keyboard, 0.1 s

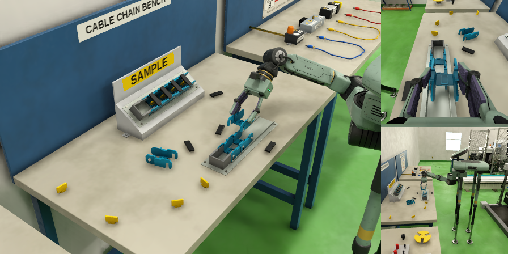R 184 828 1309, -50 62 -61, -78 -1 63, 57. Base. Camera 930, 0 56 83, 100 0 0

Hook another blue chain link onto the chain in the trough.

> d9 f4 w4 q1 x12
